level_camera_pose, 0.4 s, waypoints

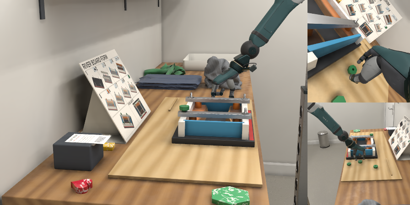R 277 411 1769, 0 100 0, -100 0 -6, 29, tips 15 16 124, 15 77 126, 6 43 74. Base. Camera 462, 0 23 97, 100 1 0
R569603692500600500400500494029t500500500i500500500m500500500 B500500500

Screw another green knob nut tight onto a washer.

R569608692500600500400500493028t500500501m500501500
